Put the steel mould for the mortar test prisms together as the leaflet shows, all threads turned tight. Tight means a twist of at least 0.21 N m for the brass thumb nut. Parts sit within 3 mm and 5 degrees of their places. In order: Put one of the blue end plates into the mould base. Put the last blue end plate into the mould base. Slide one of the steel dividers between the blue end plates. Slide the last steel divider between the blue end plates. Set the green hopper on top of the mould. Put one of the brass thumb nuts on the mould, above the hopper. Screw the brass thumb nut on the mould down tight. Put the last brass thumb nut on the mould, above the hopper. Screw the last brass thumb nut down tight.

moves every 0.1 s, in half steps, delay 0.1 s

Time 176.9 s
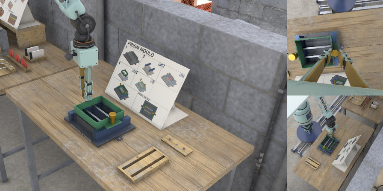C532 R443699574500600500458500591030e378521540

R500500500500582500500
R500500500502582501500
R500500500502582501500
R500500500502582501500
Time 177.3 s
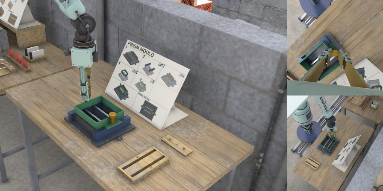C532 R443699574500600500518500598030e378521540

R499500502502582501500
R499500502502582501500
R499500502502582501500
R500500500500582500500
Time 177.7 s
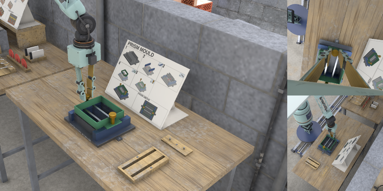C532 R443699574500600500571500571030e378522540

R499500502500582500500
R499500502502582501500
R499500502502578501500
R501500502502568501500
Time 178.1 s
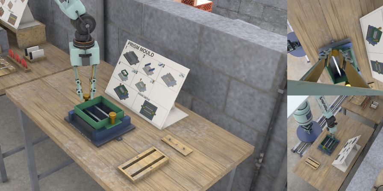C532 R443699574500600500598500518030e378522540

R501500502500558500500
R501500502500552500500
R501500502500552500500
R501500502502552501500
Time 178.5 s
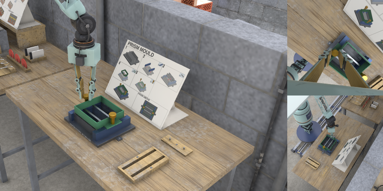C532 R443699574500600500596500473030e379522540

R501500502502554501500
R500500500500556500500
R500500500500552500500
R498500499501532498500
